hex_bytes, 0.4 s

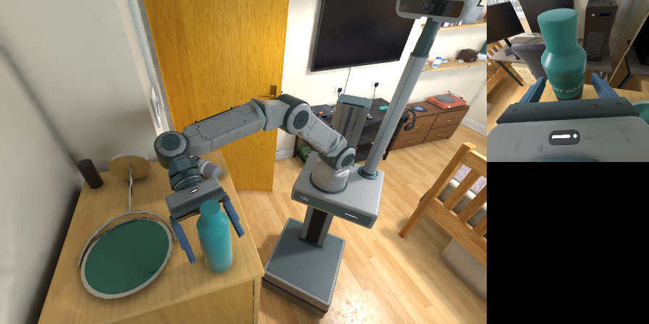R -60 410 246, 47 41 -78, -86 0 -52, 92. Camera 481, -1 64 76, 100 2 0

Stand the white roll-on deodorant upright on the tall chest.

7F77DF61C7FF7827D8297
